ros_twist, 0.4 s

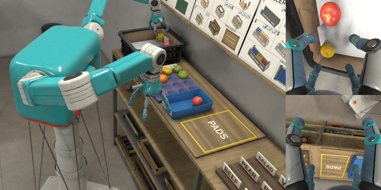R 449 -178 285, 0 0 -100, 0 100 0, 126, tips 0 -73 123, 72 0 123, 0 72 123, -72 0 123. L 297 735 192, 14 28 -95, -11 -95 -30, 79, tips 0 46 123, 46 0 123, 0 -46 123, -46 0 123. Base. Camera 640 -1132 1011, -18 80 -57, 97 25 4

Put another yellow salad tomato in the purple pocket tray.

right_twist: {linear: {x: 0.000, y: 0.000, z: 0.000}, angular: {x: 0.00, y: 0.00, z: 0.00}}
right_gripper: {position: 0.126}
right_thumb: {thumb_x: 0.000, thumb_y: 0.000, thumb_z: 0.000}
right_index: {index_x: 0.000, index_y: 0.000, index_z: 0.000}
right_middle: {middle_x: 0.000, middle_y: 0.000, middle_z: 0.000}
right_ring: {ring_x: 0.000, ring_y: 0.000, ring_z: 0.000}
left_twist: {linear: {x: -0.036, y: 0.162, z: -0.065}, angular: {x: 0.04, y: -0.04, z: 0.00}}
left_gripper: {position: 0.079}
left_thumb: {thumb_x: 0.000, thumb_y: 0.000, thumb_z: 0.000}
left_index: {index_x: 0.000, index_y: 0.000, index_z: 0.000}
left_middle: {middle_x: 0.000, middle_y: 0.000, middle_z: 0.000}
left_ring: {ring_x: 0.000, ring_y: 0.000, ring_z: 0.000}
cmd_vel: {linear: {x: 0.000, y: 0.000}, angular: {z: 0.000}}
